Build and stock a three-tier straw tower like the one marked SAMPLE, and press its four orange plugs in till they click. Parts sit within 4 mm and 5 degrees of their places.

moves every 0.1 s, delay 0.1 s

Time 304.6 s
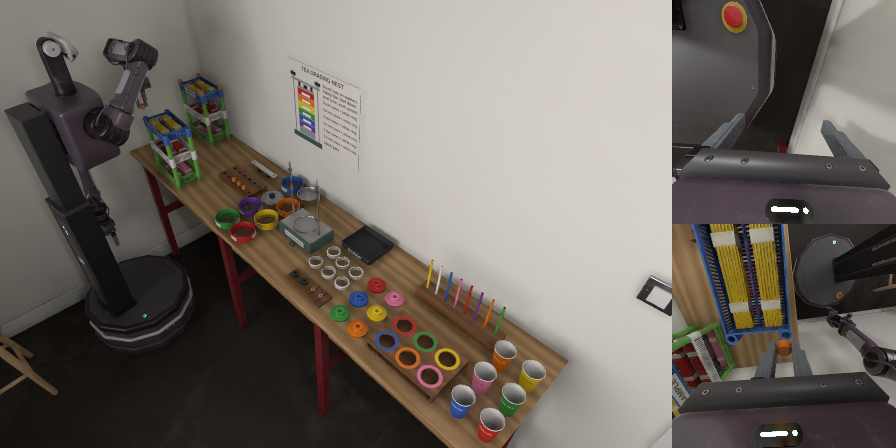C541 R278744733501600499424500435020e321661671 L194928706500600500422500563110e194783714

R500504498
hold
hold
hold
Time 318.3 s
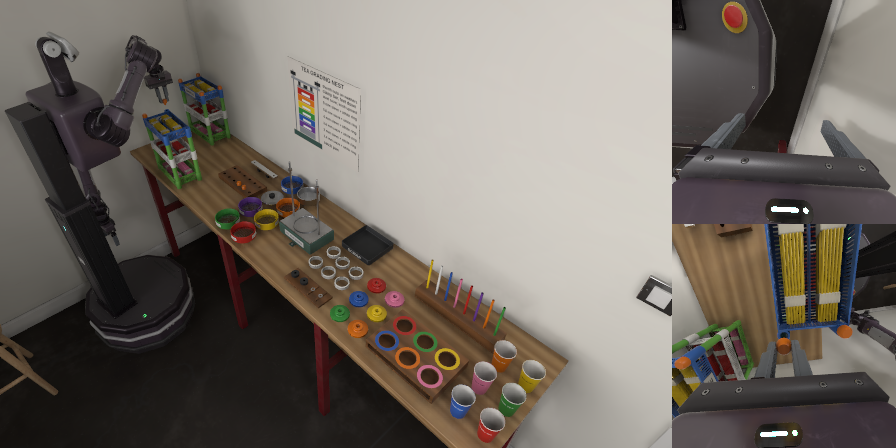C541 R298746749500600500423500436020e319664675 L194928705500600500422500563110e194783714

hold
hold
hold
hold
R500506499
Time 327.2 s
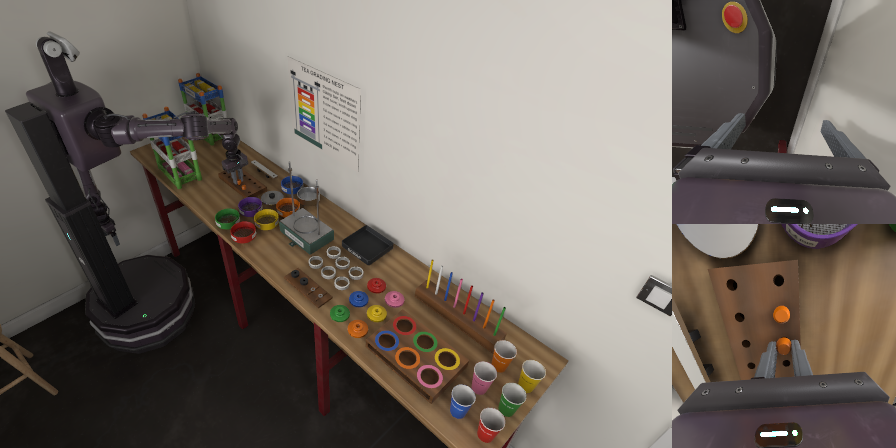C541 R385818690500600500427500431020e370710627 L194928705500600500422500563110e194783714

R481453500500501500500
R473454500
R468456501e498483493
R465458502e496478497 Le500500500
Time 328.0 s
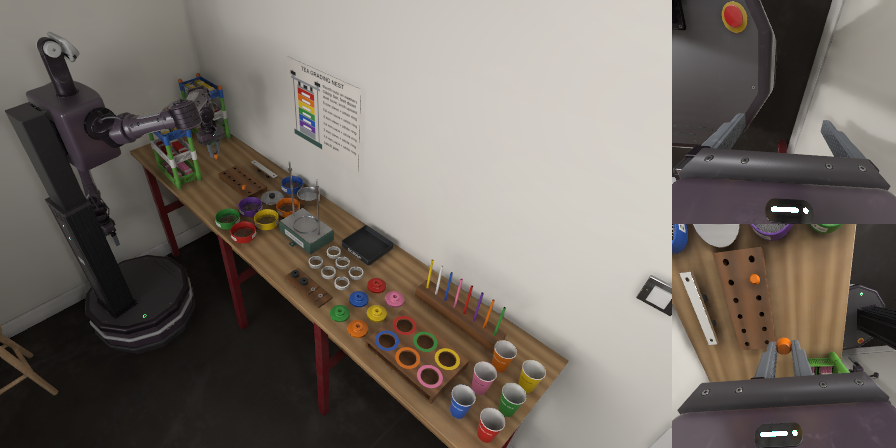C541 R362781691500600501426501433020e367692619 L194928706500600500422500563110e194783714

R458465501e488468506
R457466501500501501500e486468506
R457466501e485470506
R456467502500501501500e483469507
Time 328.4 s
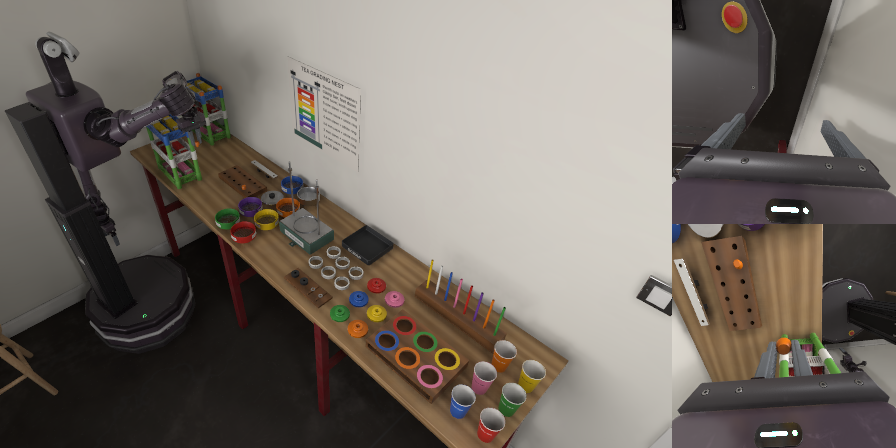C541 R344765691500600500425500434020e362678621 L194928706500600500422500563110e194783714

R455469502e483473508
R456470502500501500500e485479509
R461474501e488484509
R466478501500501501500e490487509
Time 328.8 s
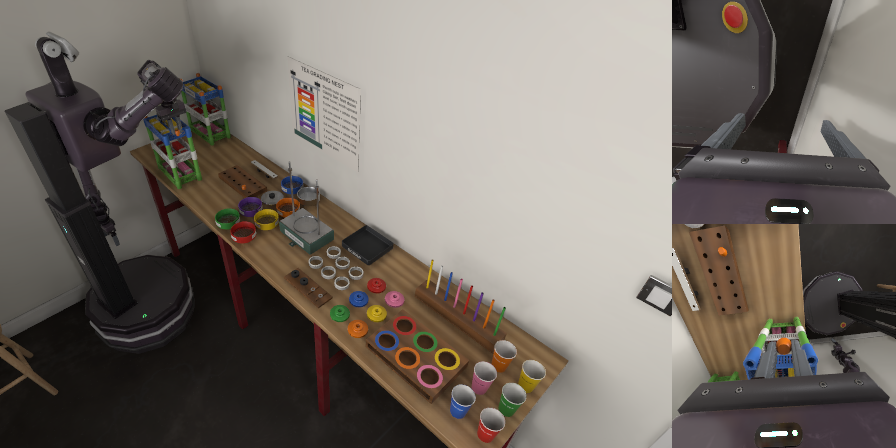C541 R325752691501600500424501435020e354667624 L194928705500600500422500563110e194783714

R474485501e493491507
R482491501
R490499500
R496504499
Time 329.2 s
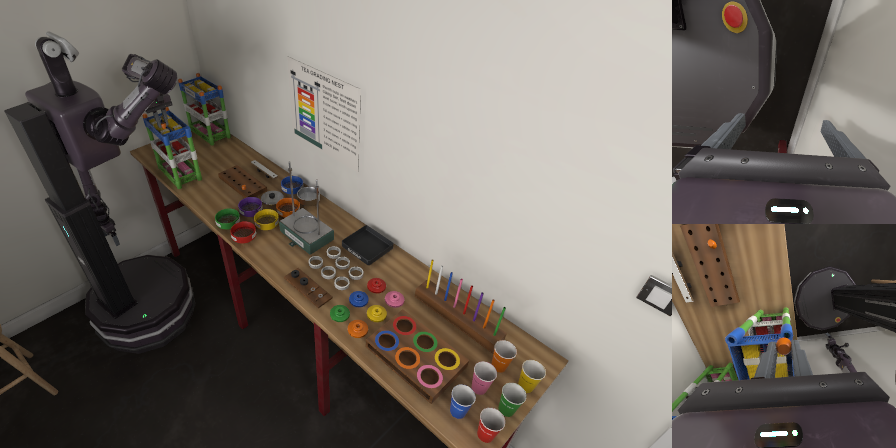C541 R314745692500600500423500436020e351662627 L194928705500600500422500563110e194783714

hold
R500501499
hold
hold
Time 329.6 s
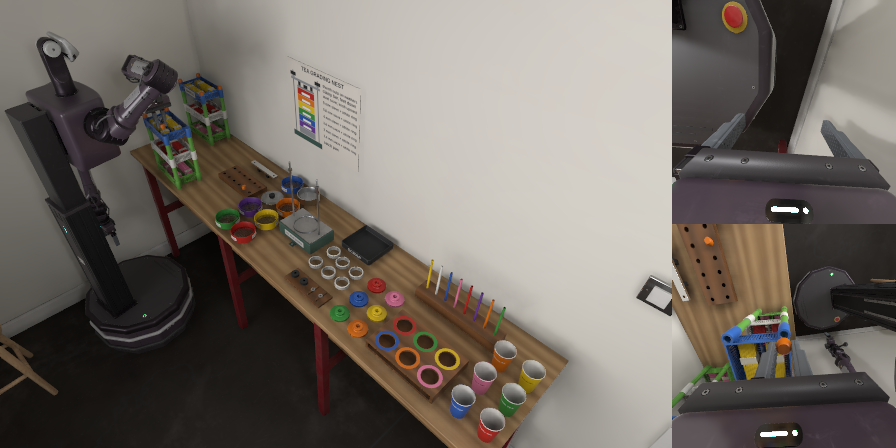C541 R313746692500600500423500436020e351663627 L194928705500600500422500563110e194783714

hold
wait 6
R499507499
R499513500
R499514500
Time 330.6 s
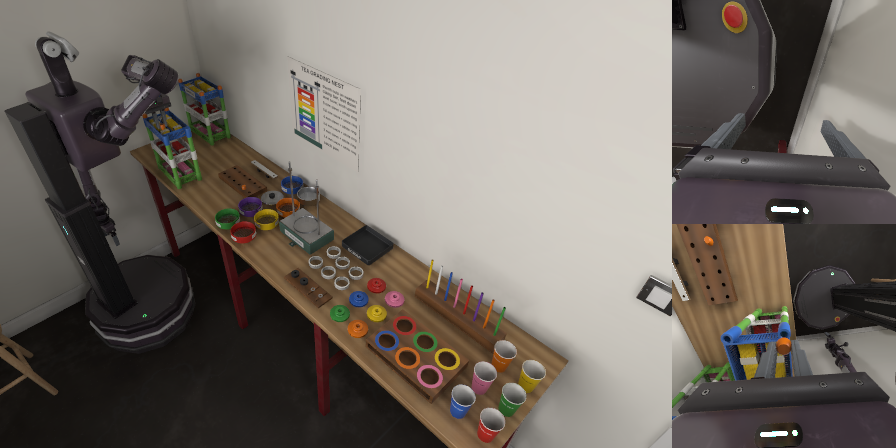C541 R313747692500600500423500436020e351663628 L194928705500600500422500563110e194783714

R499513499
R499511499
R499508499
R499507499
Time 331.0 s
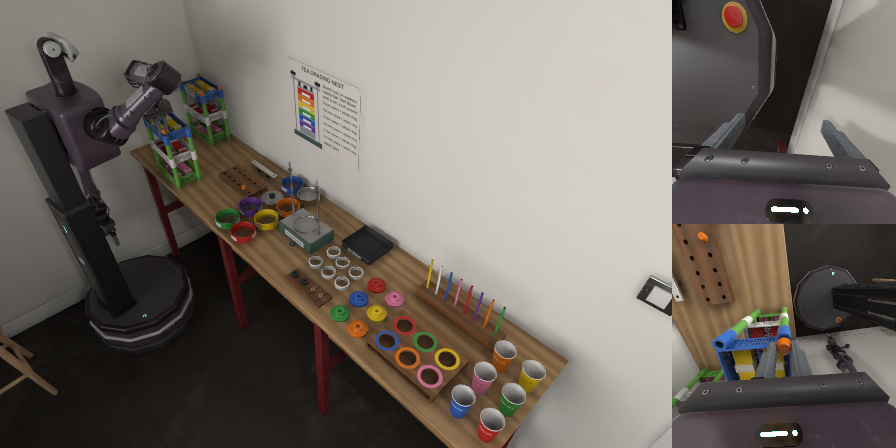C541 R312753692500600500423500436020e353665631 L194928705500600500422500563110e194783714

R499508498
R500509499
R500508499
R500510499e500501503
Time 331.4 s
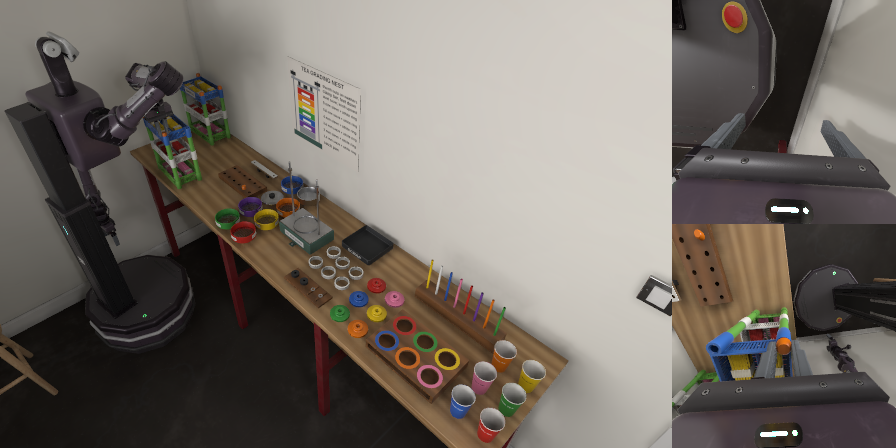C541 R312756692500600500423500436020e354666632 L194928705500600500422500563110e194783714

R500512499
hold
hold
R500507499
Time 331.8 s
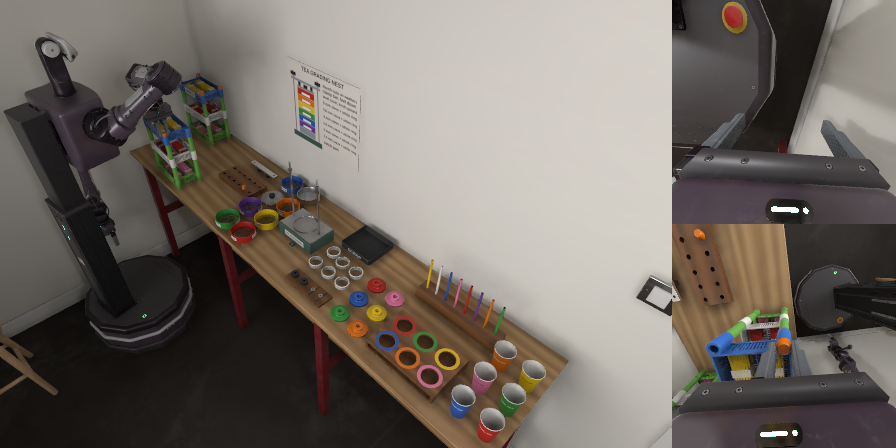C541 R312757692501600500423501436020e353666632 L194928705500600500422500563110e194783714

R500503499
R500501499
R500498498500500500510
R499498498
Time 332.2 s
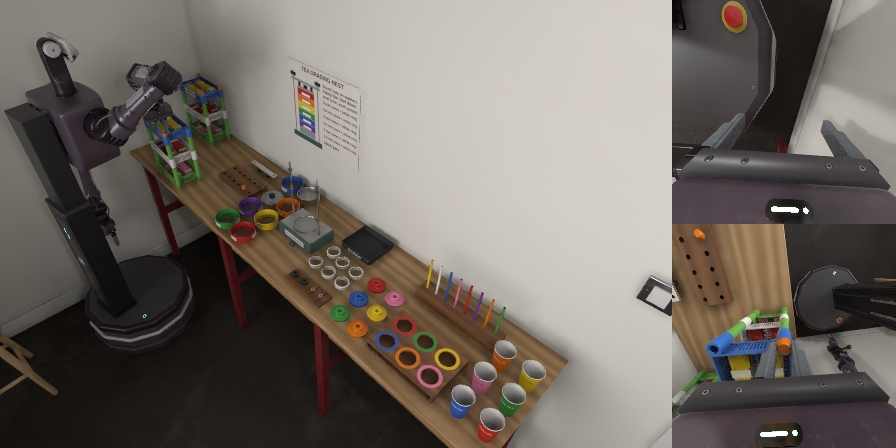C541 R312757692500600500423500436020e353666632 L194928705500600500422500563110e194783714

hold
hold
R500498499
R500491499
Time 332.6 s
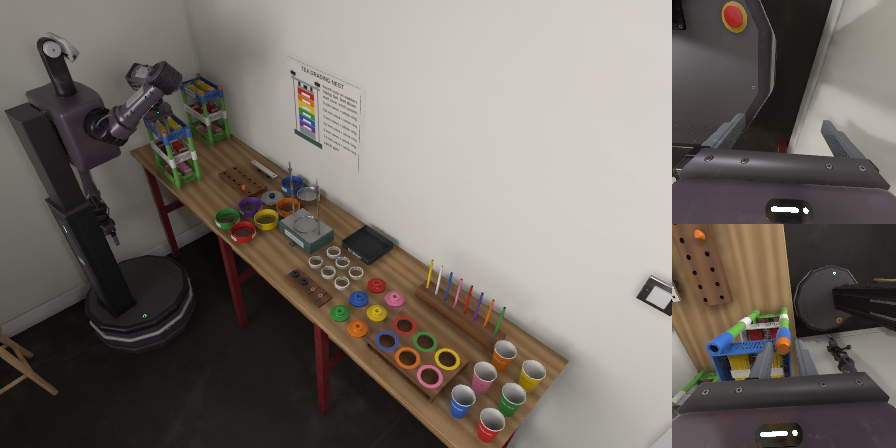C541 R312756692500600500423500436030e353666632 L194928706500600500422500563110e194783715

R500484499
R502482498
R507485498
R523494496
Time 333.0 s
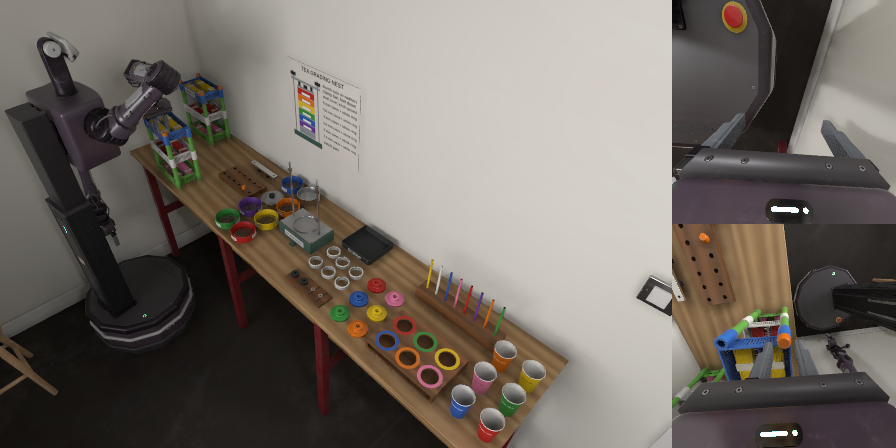C541 R313751692500600500423500436030e352664629 L194928705500600500422500563110e194783714

R539503494500499500504e508508479
R548510492e510512478
R552513491500499500500e510515480
R552517491500499500500e510516483
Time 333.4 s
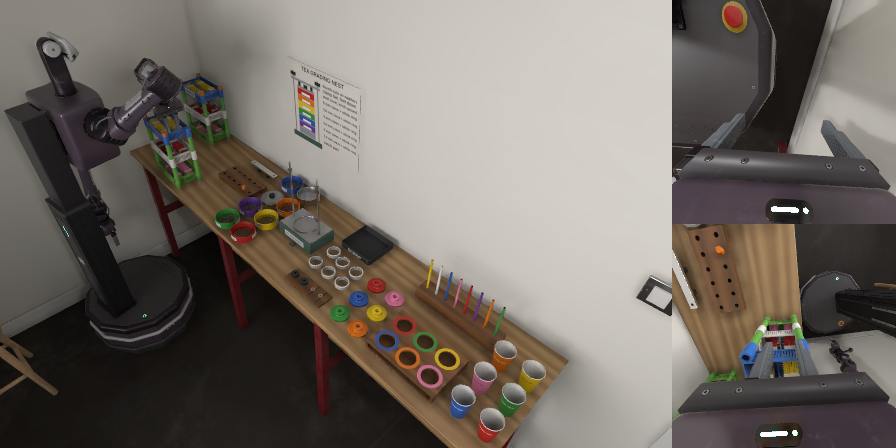C541 R328751690500600500424500435034e355668621 L194928705500600500422500563110e194783714

R551519492500499499500e509516486
R550521492500498499500e508515490
R549523492e508515493
R548525493500499499500e507514496
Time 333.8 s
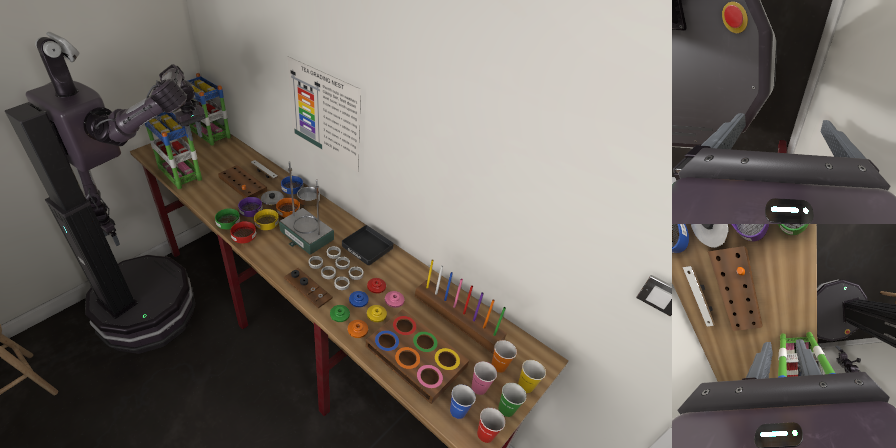C541 R350759687499600500425499433034e359675615 L194928705500600500422500563110e194783714

R547528493e507513500
R546530494500499499500e508515502
R543532494e510522503
R540536494500499499500e512529504
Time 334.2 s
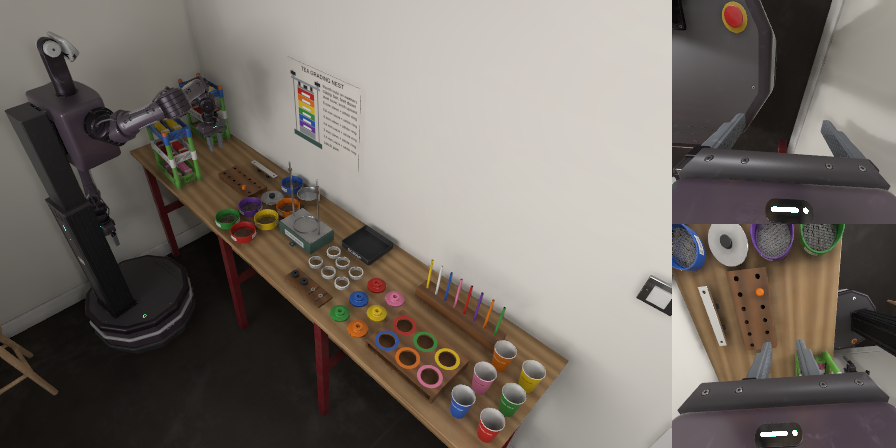C541 R371772685499600500426499432034e362681614 L194928705500600500422500563110e194783714

R536540494e511529506
R530543495e510531507
R524544497501499499500e508530507
R515539498e506526508
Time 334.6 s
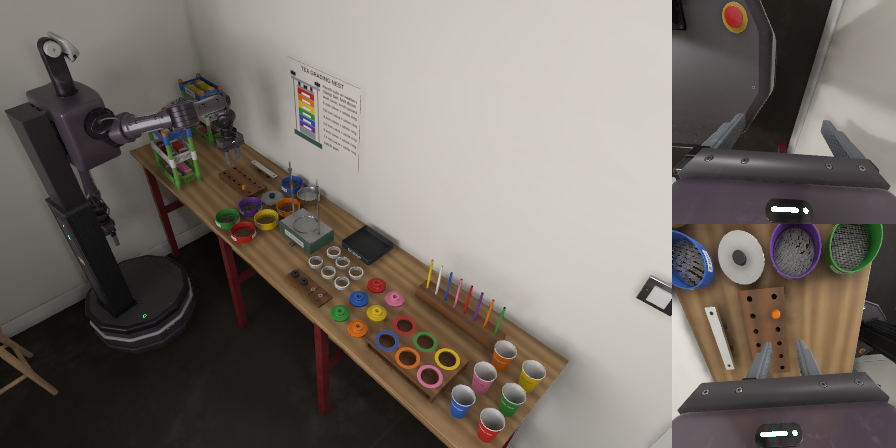C541 R388789682499600499427499431034e367694616 L194928705500600500422500563110e194783714

R508532500e504520507
R503522500e503514507
R500513500 Le501500499
R499505501
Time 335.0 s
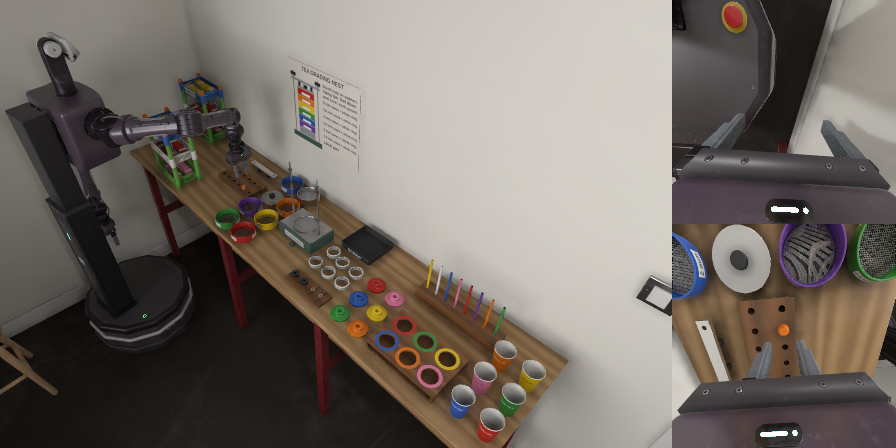C541 R393804682500600500428500431034e369703619 L194928705500600500422500563110e194783714

R498501500
hold
hold
hold
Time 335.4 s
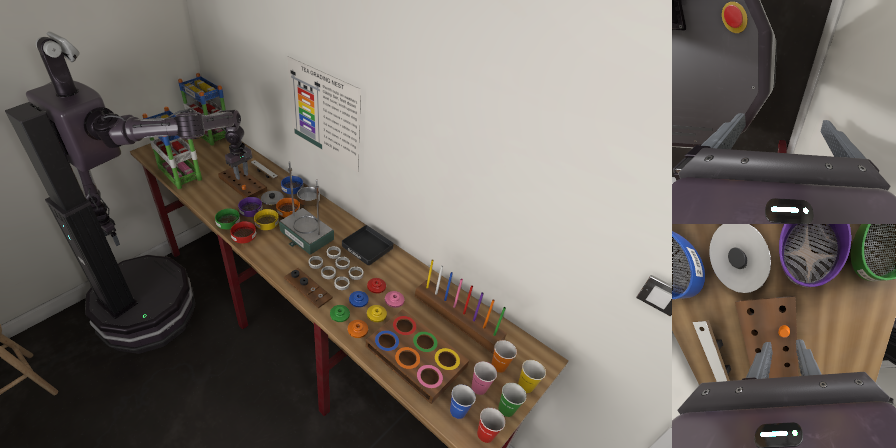C541 R393805682500600500428500431034e369704619 L194928705500600500422500563110e194783714

hold
hold
R498499501
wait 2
R499499499
hold
R499504499
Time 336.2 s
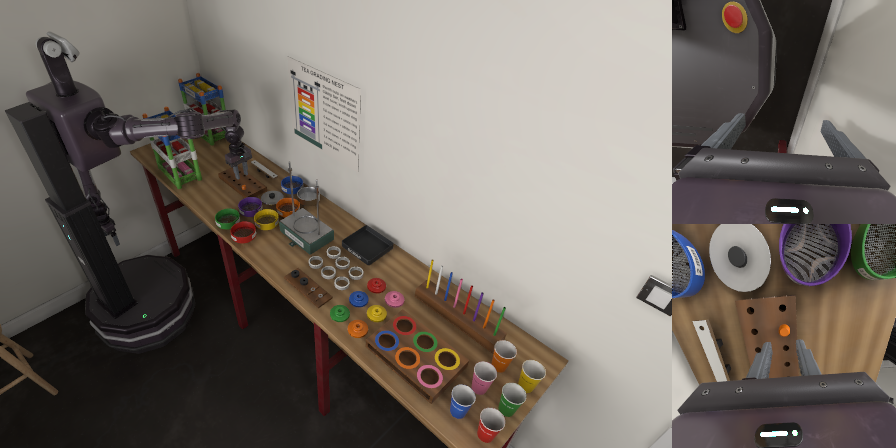C541 R392805682500600500428500431034e369704619 L194928705500600500422500563110e194783714

R499514499
R500525498500501500500e502515506
R500532499 Le501500500
R500529499
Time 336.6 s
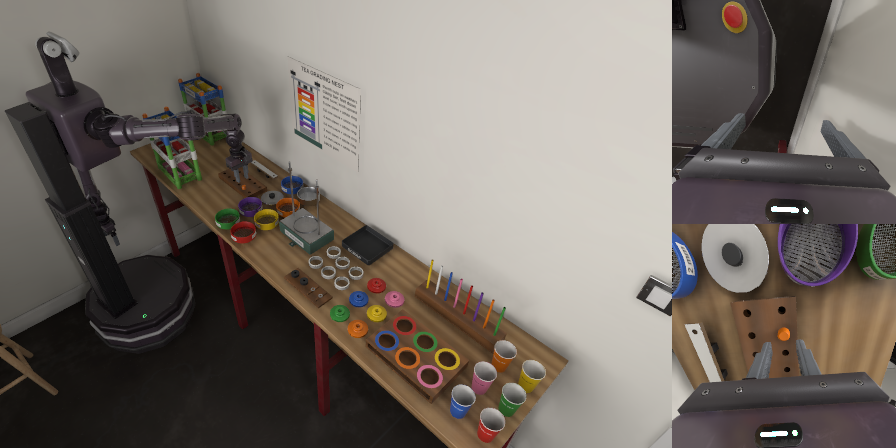C541 R393811682500600500427500431034e369707620 L194928705500600500422500563110e194783714

R499519500
R498509500
R499503499
hold
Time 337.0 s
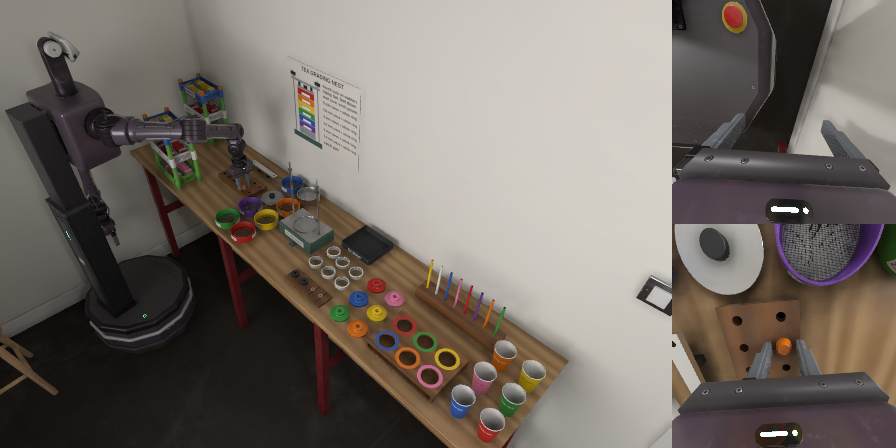C541 R393821682500600500427500432034e370712622 L194928705500600500422500563110e194783714

hold
R499499500500500500466
hold
hold
hold
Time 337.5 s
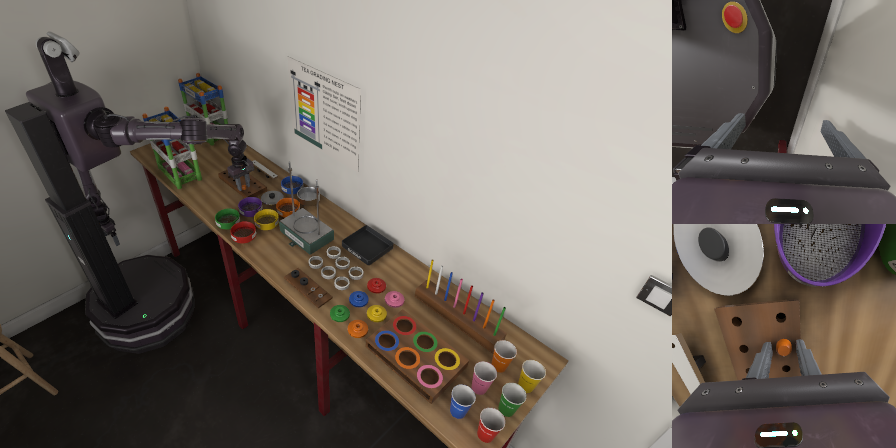C541 R393821682500600500427500432034e370712623 L194928705500600500422500563110e194783714

hold
hold
hold
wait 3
R499490499
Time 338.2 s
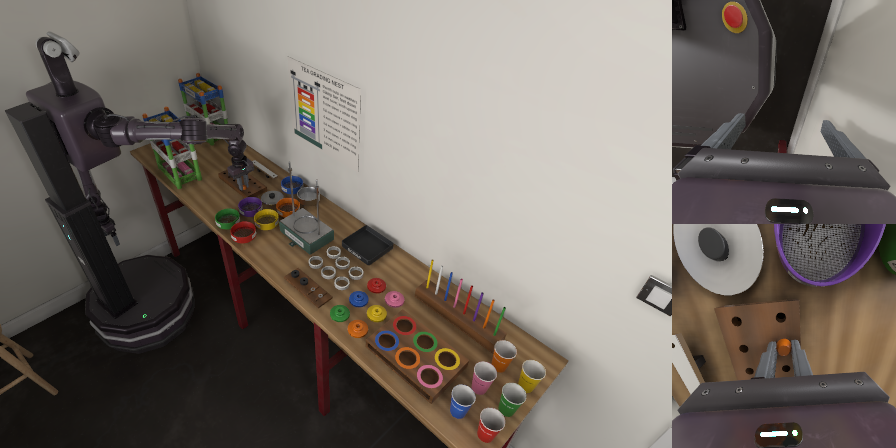C541 R393821682500600500427500432020e370712623 L194928705500600500422500563110e194783714

R498479500
R494465502
R488454505
R481450508e498480495
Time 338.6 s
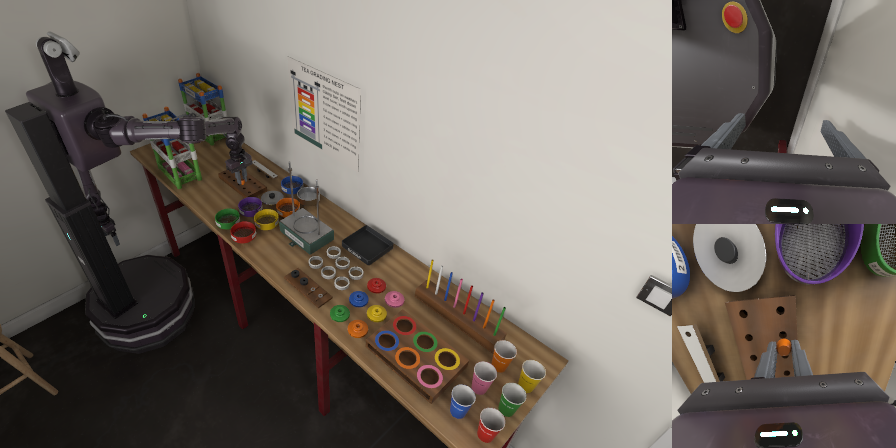C541 R391810682500600501427501432020e370709619 L194928705500600500422500563110e194783714

R475451511499501500500
R470453513
R467455515e497478506
R465456516500501501500e495470510
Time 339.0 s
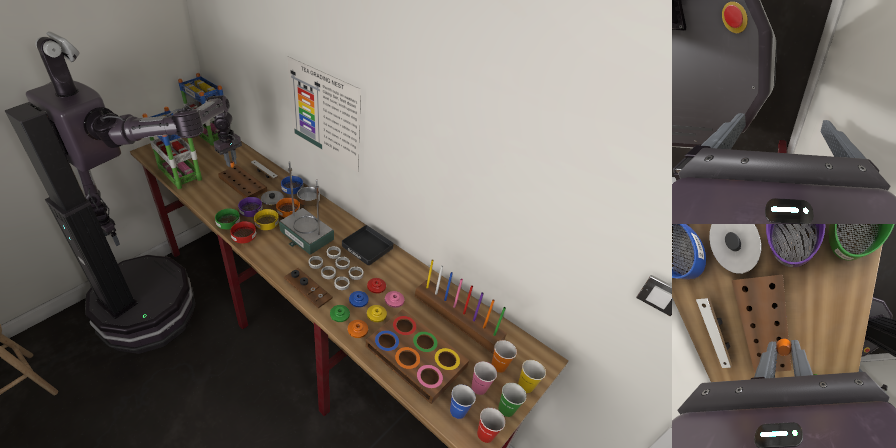C541 R380789687500600500426500432020e369701617 L194928705500600500422500563110e194783714

R464458516e493468513
R463460516500501500500e490466515
R462461517500501500500e487464517
R461461518e485464518
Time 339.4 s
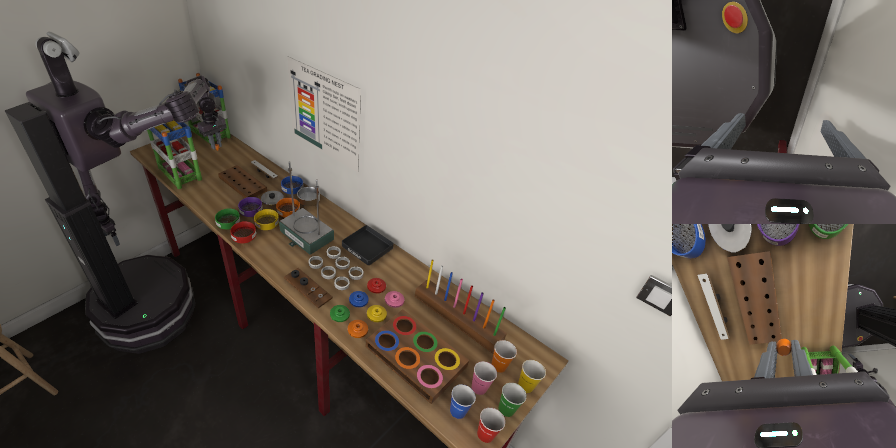C541 R365771694500600500425501433020e365687621 L194928705500600500422500563110e194783714

R460462517500501501500e483466518
R460464517e480466518
R460466518500501500500e479470519
R463469517500501500500e478473518
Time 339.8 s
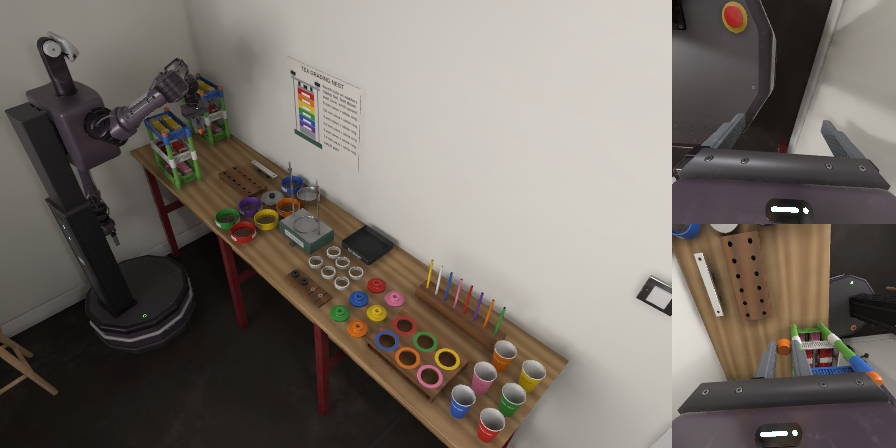C541 R347755702500600500425500434020e358672628 L194928705500600500422500563110e194783714

R467474514e480478515
R475482510500501501500
R482489507
R491497504
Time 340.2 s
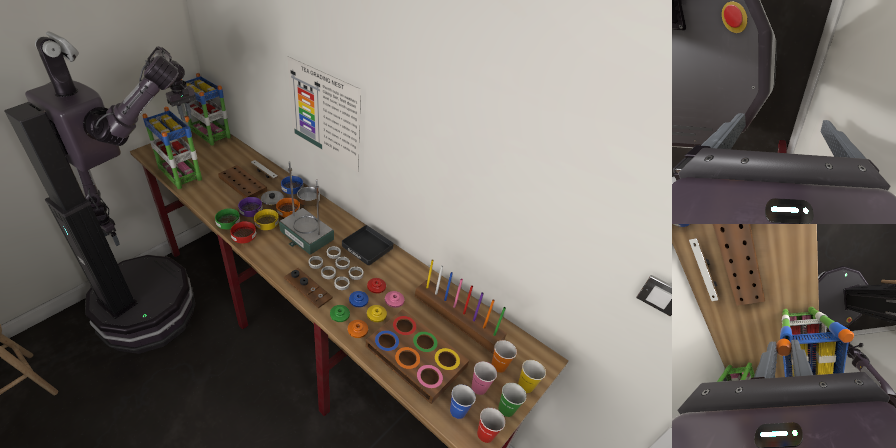C541 R334745708500600500423500436020e350662634 L194928706500600500422500563110e194783714

R497503501
R500504499
hold
hold
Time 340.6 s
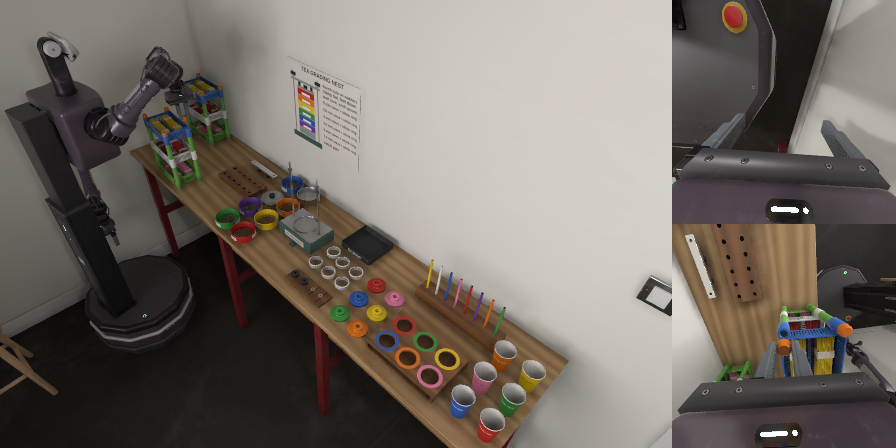C541 R333746709500600500423499436020e349662636 L194928705500600500422500563110e194783714

hold
hold
hold
R500500498
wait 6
R499506499
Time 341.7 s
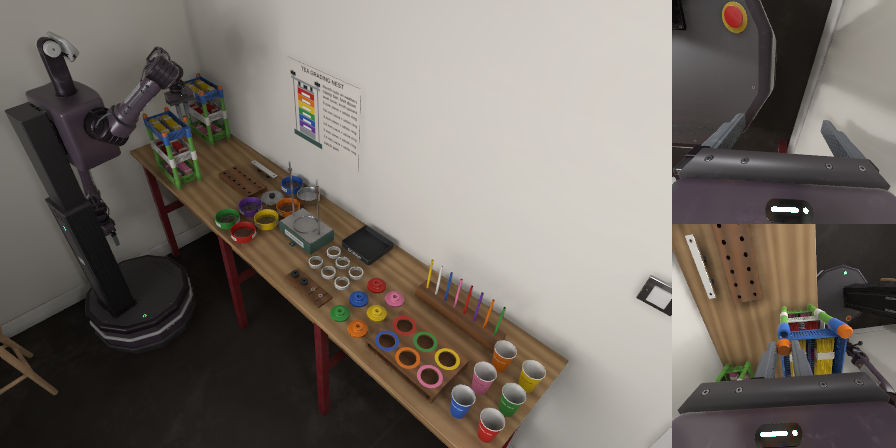C541 R333746709500600500423500436020e349662636 L194928705500600500422500563110e194783714

R499513499
R500514499
R500512499
R499510499
